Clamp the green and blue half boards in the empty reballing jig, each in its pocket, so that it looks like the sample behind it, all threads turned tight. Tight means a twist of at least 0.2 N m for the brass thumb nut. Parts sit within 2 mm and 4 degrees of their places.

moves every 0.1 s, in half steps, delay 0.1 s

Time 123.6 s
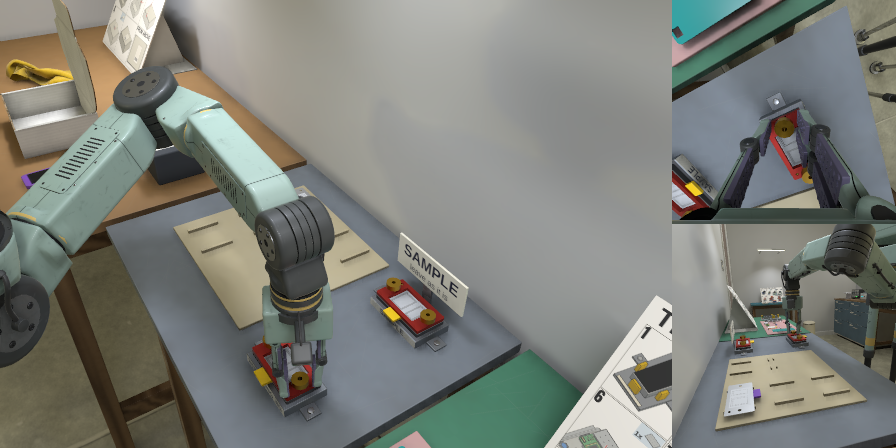C537 R491654372500600500403500477032e435589442

R500500500500382500500e501500498
R501500498500382500500e503504500
R500500500500382500500e500500500
R500500500500382500500e500506503
R500500500500382500500e502502501
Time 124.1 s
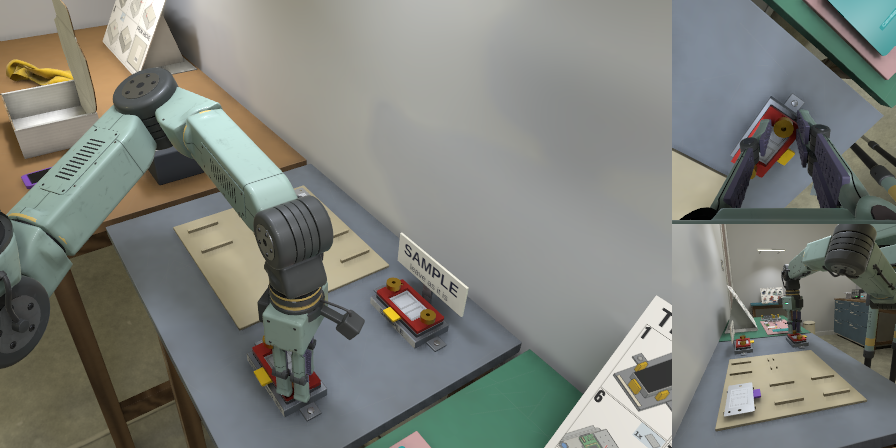C537 R491654372500600500474500403032e434589443

R500500500500382500500e503498497
R500500500500382500500e500500500
R500500500500382500500e497492497
R500500500500380500500e500500500
R500500500500382500500e498494499
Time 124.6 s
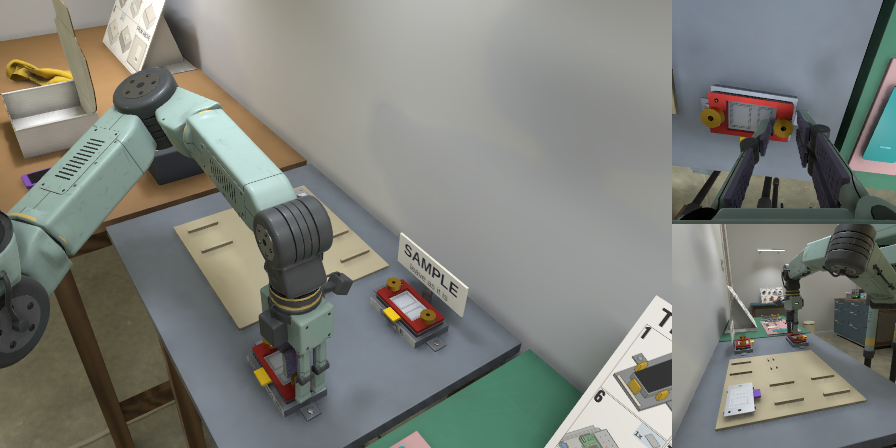C537 R491654372500600500574500433032e434589442

R500500500500380500500
R500500500500388500484
R500500500500426500500
R500500500500470500500
hold
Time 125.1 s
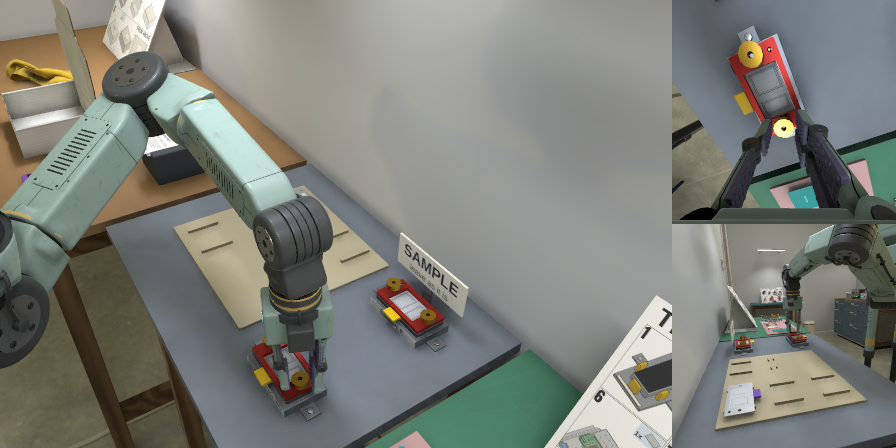C537 R491654372500600501598500521026e433582440

hold
R500500500500548500500e507528511
R500500500500596500500
R500500500499614502490
R500500500499618502500
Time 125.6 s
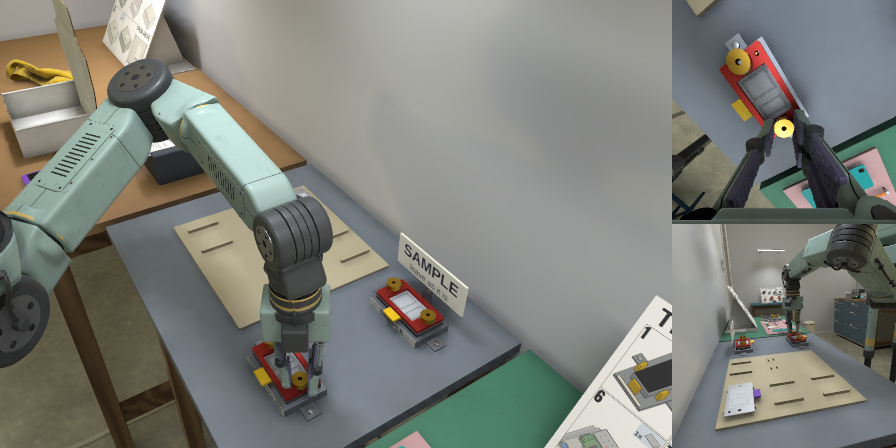C537 R491654372500600501600500491023e434586442

R500500500500616500500
R500500500500618500500e511544509
R500500500500618500500
R500500500500618500500
R500500500500618500500
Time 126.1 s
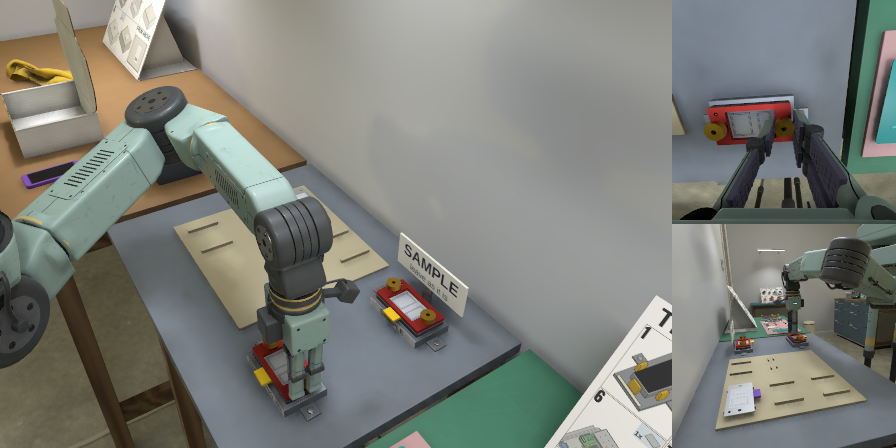C537 R491654372500600501538501408022e437598444

R500500500500618500500e510540503
R500500500500618500500
R501500498500618500500
R501500498500616500500e500498500
R501500498500618500500
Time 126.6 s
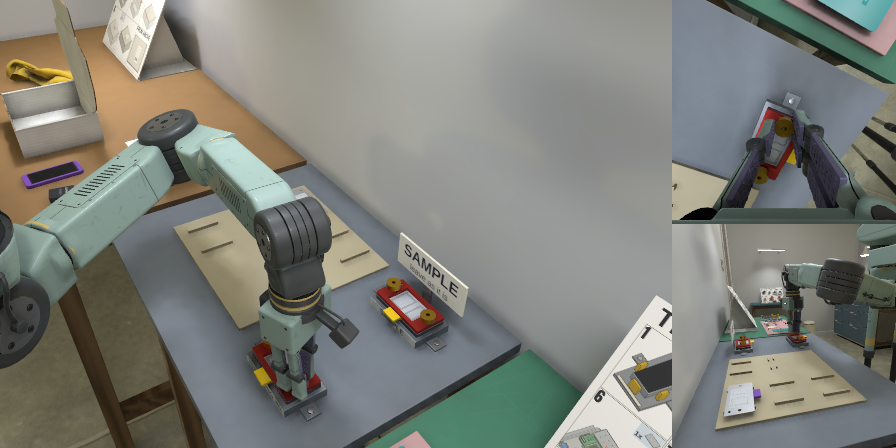C537 R491654372500600501437500423022e439607445

R500500500500618500500e503510500
R500500500499616502500e497492500
R501500498500618500500
R501500498500618500500e500500500
R500500500500618500500e498492499
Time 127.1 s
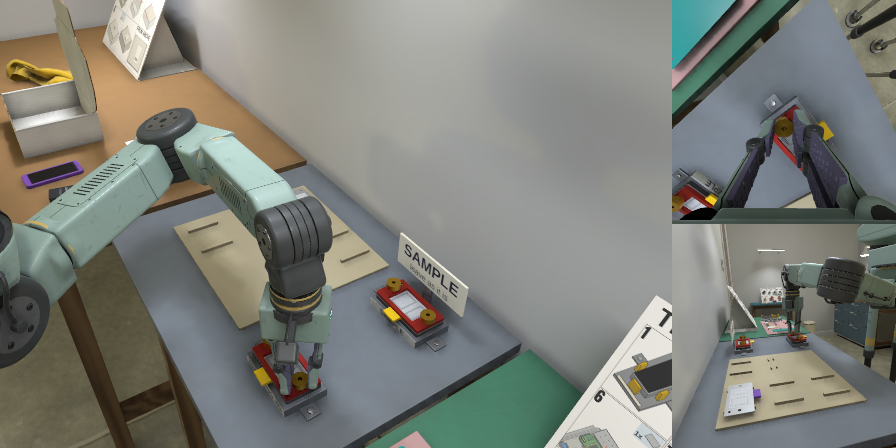C537 R491654372500600500402500520022e439606445

R500500500500616500500
R500500500500616500500e503510500
R500500500500616500500e498490499
R500500500500618500500
R500500500500620500500
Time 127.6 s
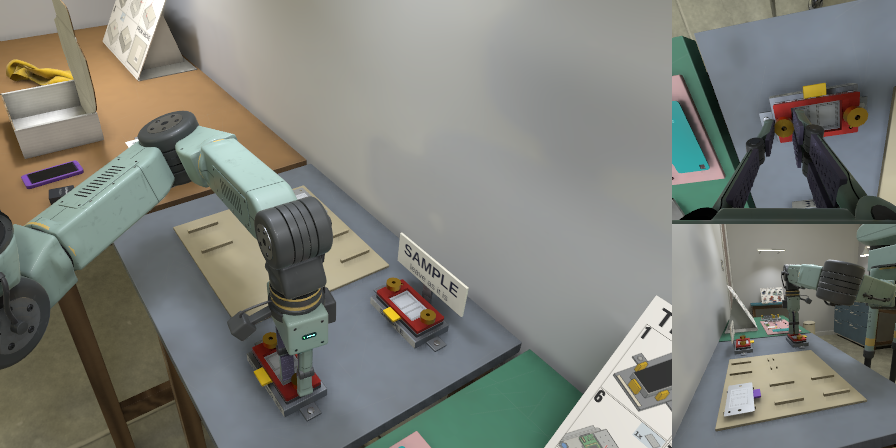C537 R491654372500600500470500595022e439606445

R500500500500620500500
R500500500500608500510
R500500500500572500500
R500500500500526500500
R500500500500462500500
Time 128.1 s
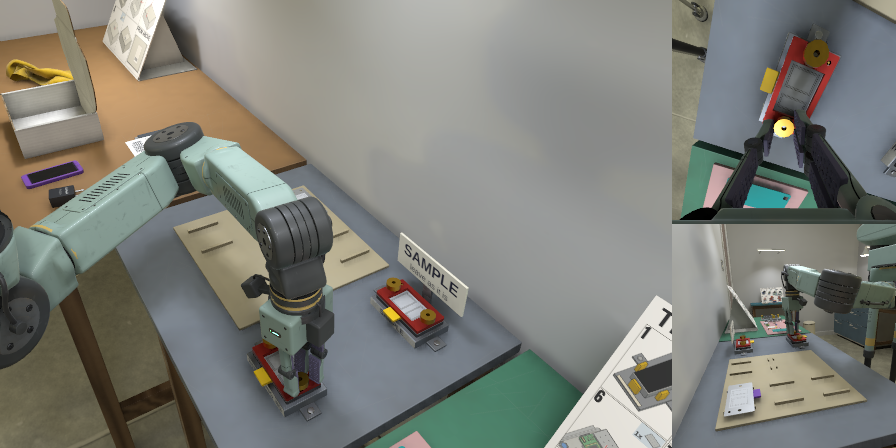C537 R491654372500600500561500579028e440612445

R500500500500412500500
R500500500500390500500
R500500500500386500500
R500500500500384500500
R500500500500382500500
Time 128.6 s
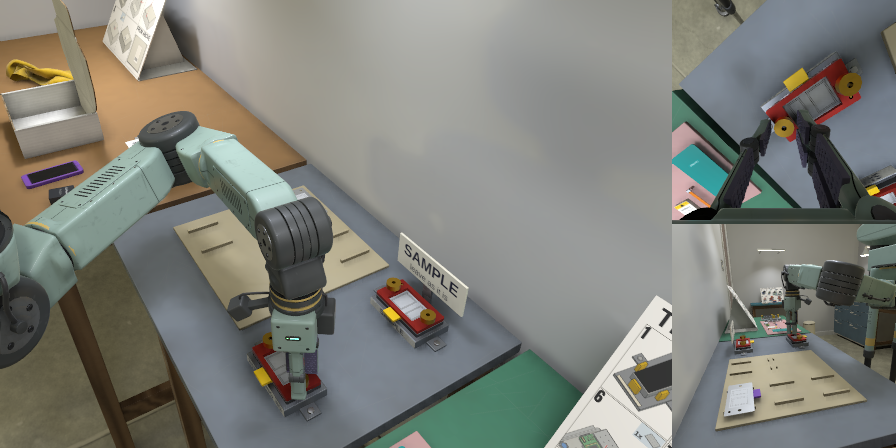C537 R491654372500600500495500600032e439606445

R500498500500384500500
R499498502500382500500
R499500502500384500500
R500500500498384499500
R500500500498386499500
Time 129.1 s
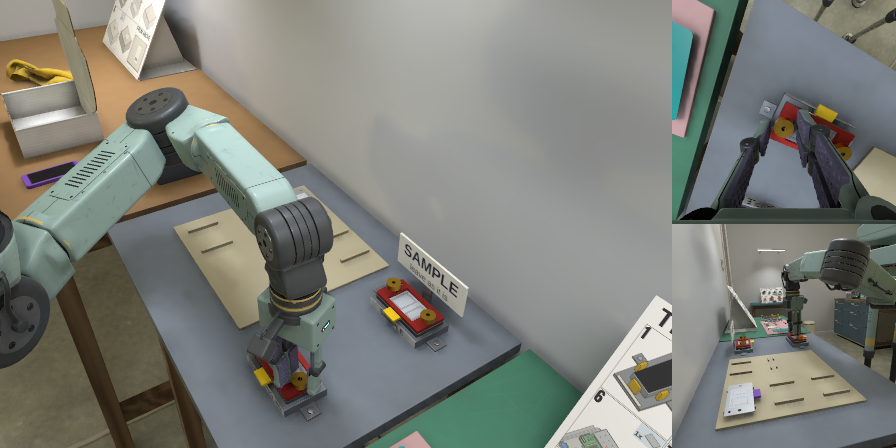C537 R491654372500600501409499542032e437596444

R500500500500382500500
R500500500500384500500e495476493
R500500500500382500500e497494500
R500500500498384499500e499504502
R500500500500384500500e500506503
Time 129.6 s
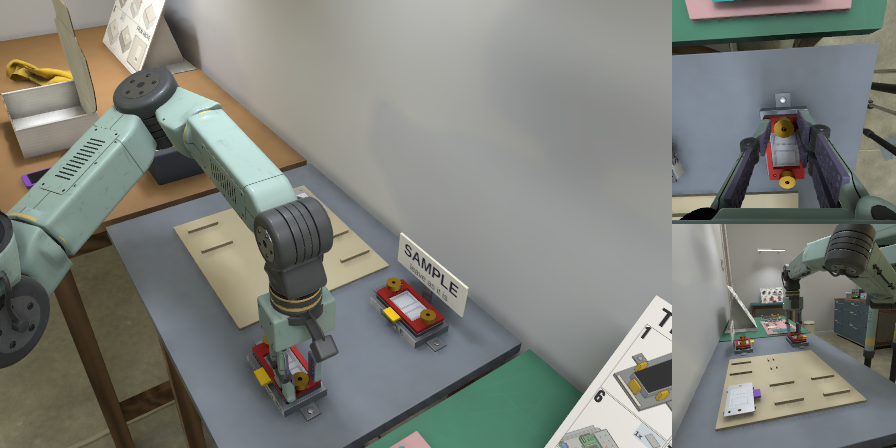C537 R491654372500600501419500442032e435589442

R498500499500386500500e498496499
R500500500500384500500e502504501
R500500500500386500500
R500500500500384500500e502504501
R500500500500384500500e500502500
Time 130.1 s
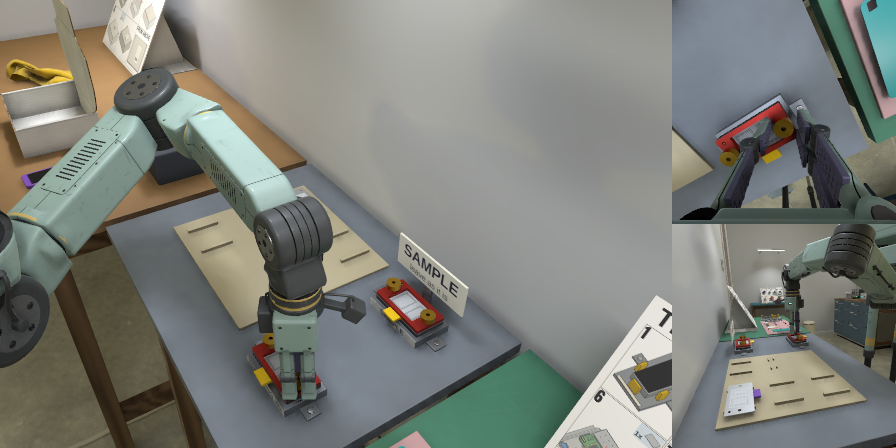C537 R491654372500600500512500401032e434589442

R501500498500392500482e501498498
R500500500500430500500
R500500500500472500500
hold
hold
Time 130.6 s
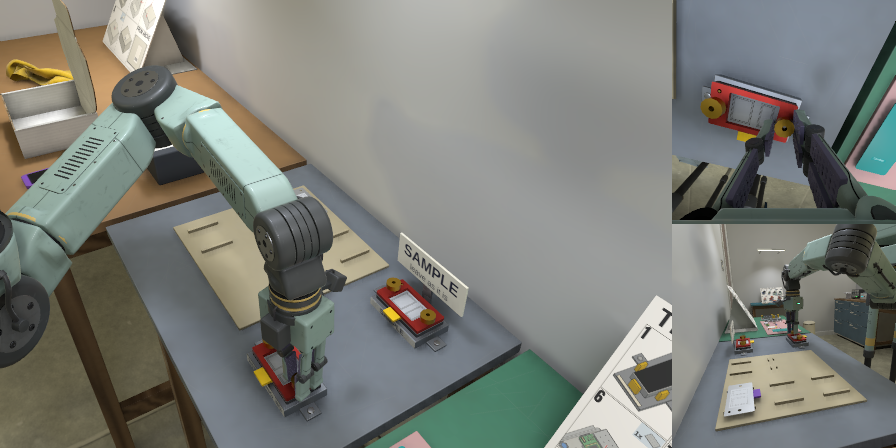C537 R491654372500600500576500436023e434588442

R501500498500542500500
R501500498500582500500e507534511
R501500498498600499500
R501500498498600499500
R501500498500602500500
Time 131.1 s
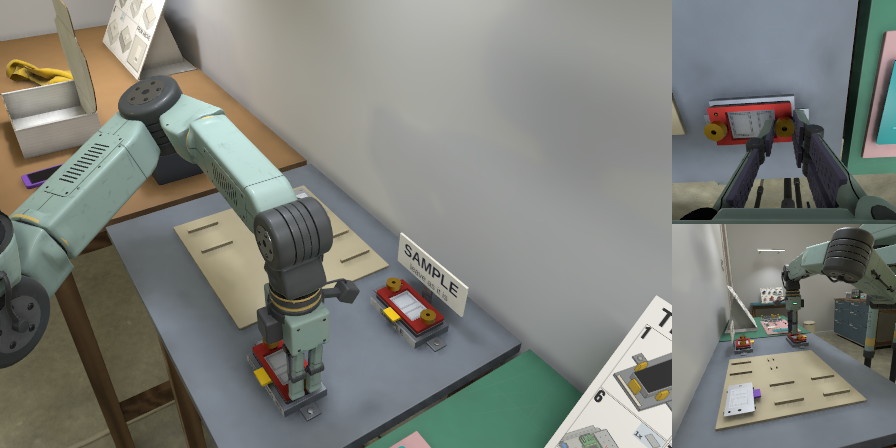C537 R491654372500600501540501409022e435593443

R501500498500602500500
R501500498500604500500e511540506
R501500498500602500500
R501500498499600502500
R500500497499602502500
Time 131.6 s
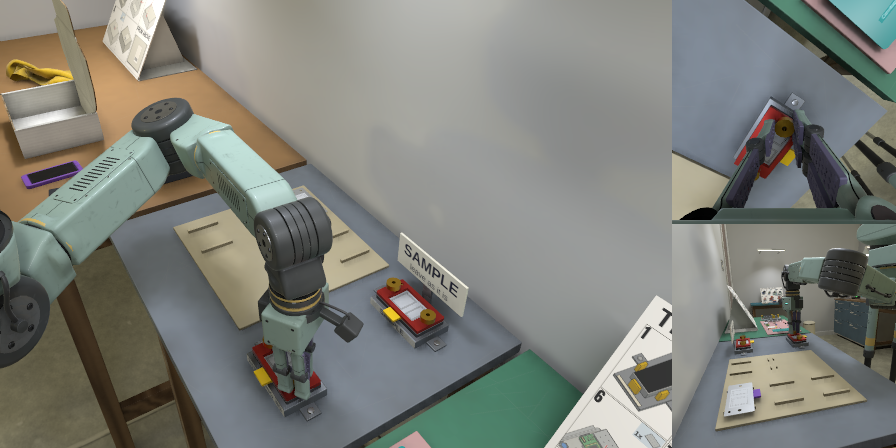C537 R491654372500600501451501413022e438602445

R500500497498600499500
R498500499498600499500e500510500
R498500499500600500500e497494500
R498500499500600500500
R498500499500600500500e503510500
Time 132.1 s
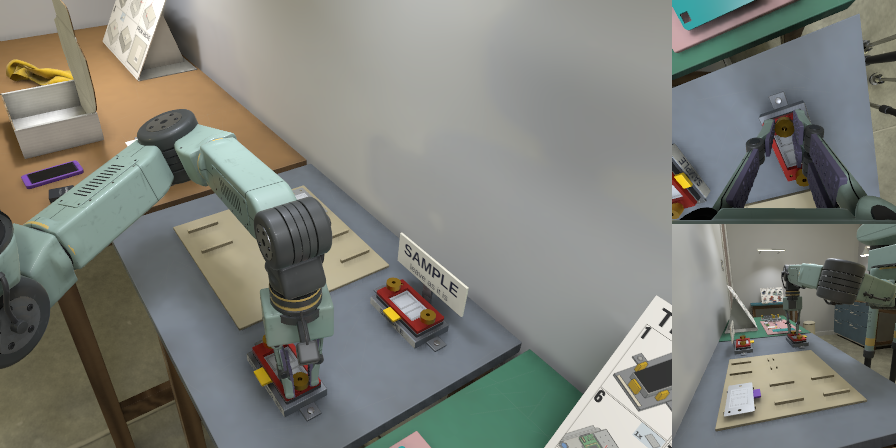C537 R491654372500600500401500486022e439606445

R498500499500598500500e500490497
R498500499500584500500
R500500500500570500500
R500500500500562500500
R500500500500560500500
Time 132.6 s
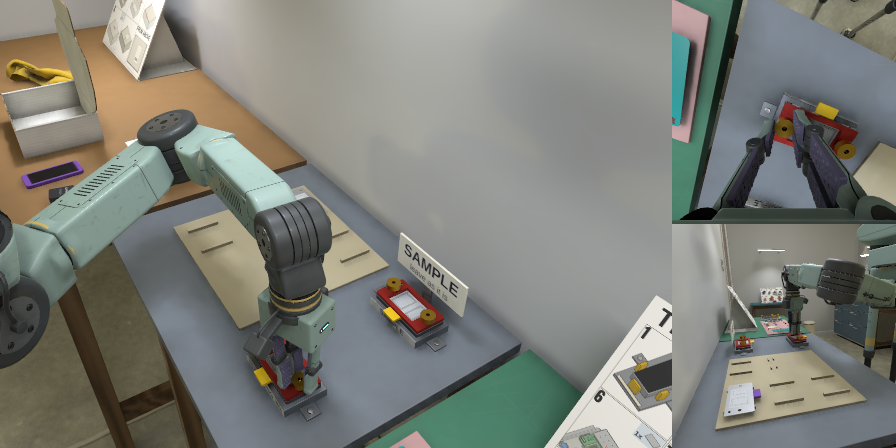C537 R491654372500600500422500562022e439607445

R500500500500560500500e500490497
R500500500502560501500e496474499
R500500500500560500500
R499500502500558500500
R500500500500544500500
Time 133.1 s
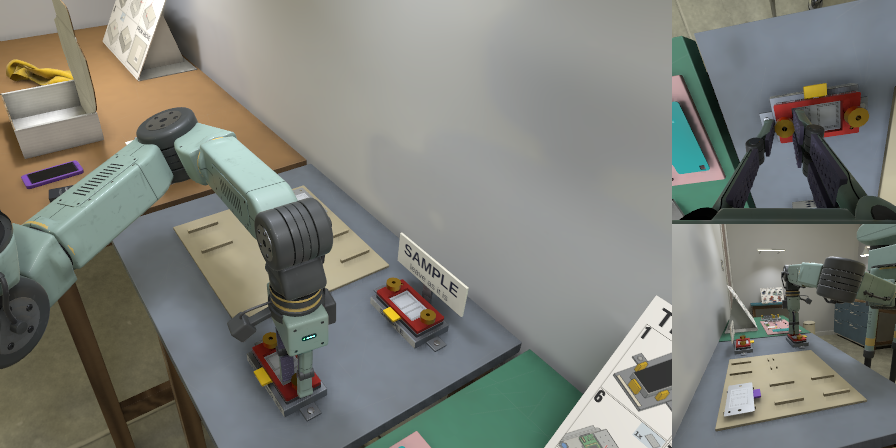C537 R491654372500600500465500594023e439606445

R502500501500530500500
R502500501500522500500
R502500501500522500500
R502500501501520498500
R503500500501522498500
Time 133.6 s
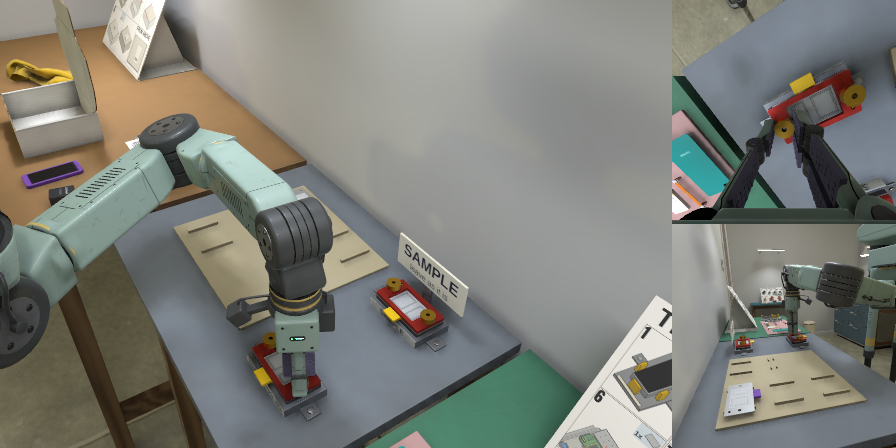C537 R490654372499600500494500600022e439608445

R503500500501538498500e497486500
R503500500500550500500e493468499
R503500500500544500500
R500500500500492500500e503508500
Re502512501
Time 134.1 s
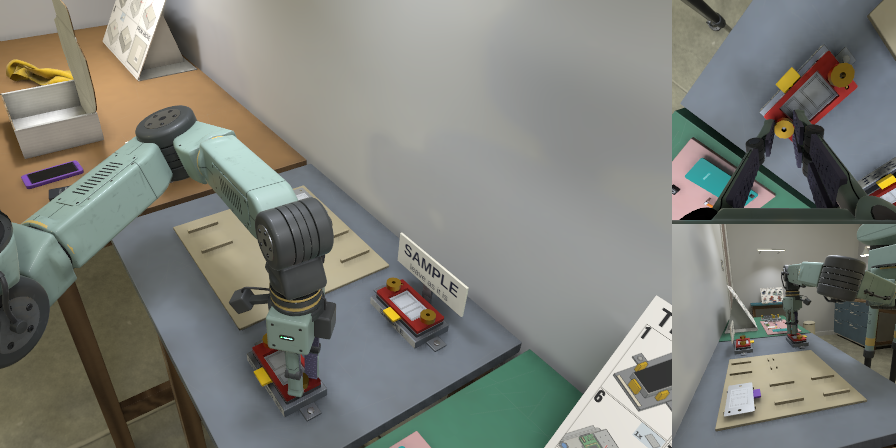C537 R490654372499600500525500597023e439605445

hold
hold
hold
R500500500500498500512
hold
hold
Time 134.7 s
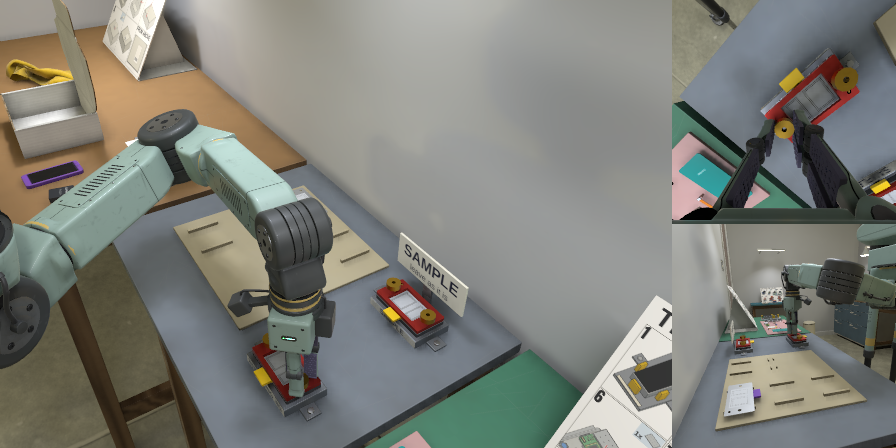C537 R490654372499600500516500599023e439606445

hold
R500498500
R500480500
R499458502500500500536
R492430504e481434495
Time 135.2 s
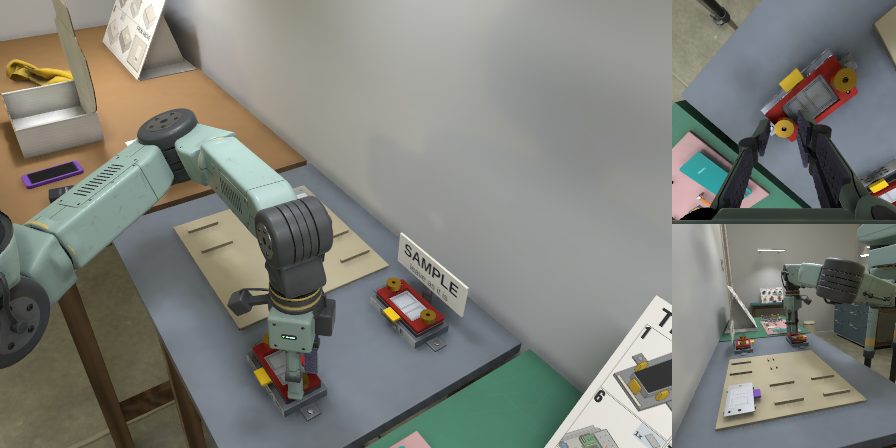C537 R490653372499600500515500599034e439605445

R481410508e467418496
R462414515
R448442519
R452472520
R464488515
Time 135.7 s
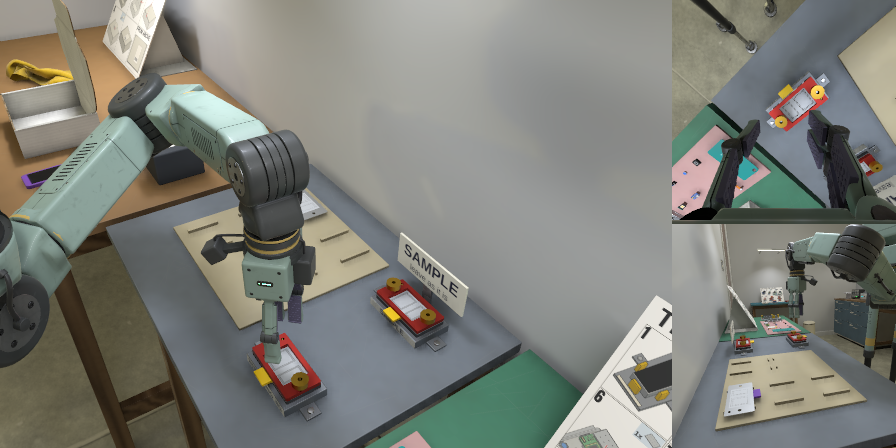C537 R483634375500600500515500599065e430592445

R481498508
hold
hold
hold
hold
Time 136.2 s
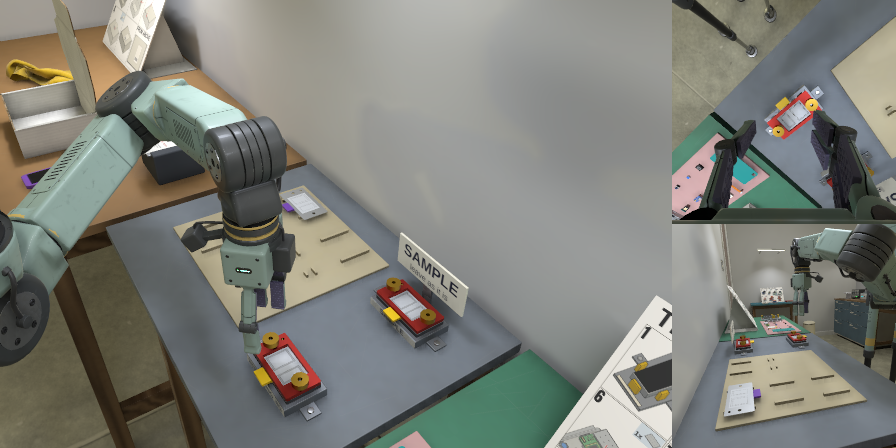C537 R478632377499600500515500599070e426592447

hold
hold
hold
hold
hold
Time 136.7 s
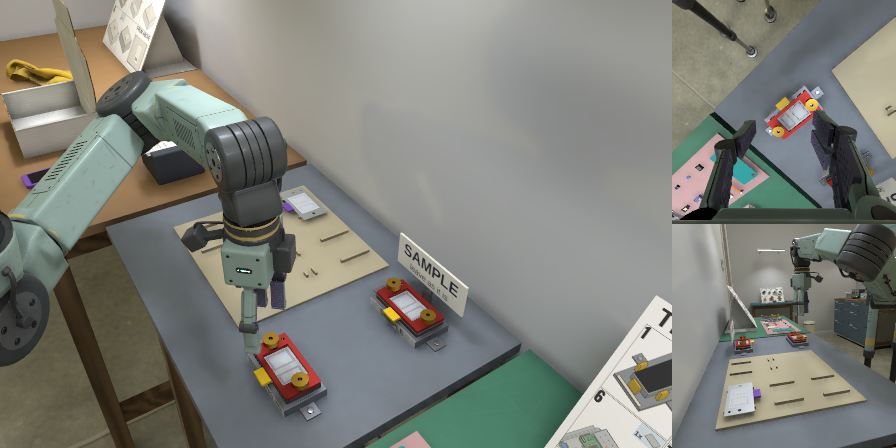C537 R478632377499600500515500599070e426592447

hold
hold
hold
hold
hold
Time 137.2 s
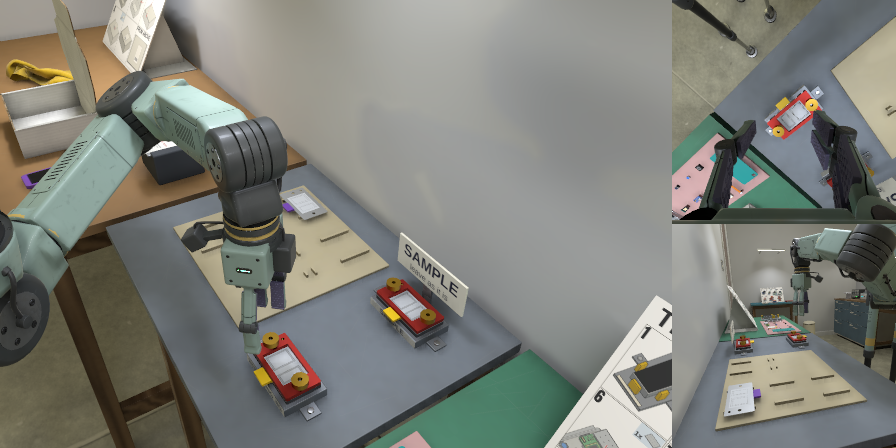C537 R478632377499600500515500599070e426592447

done
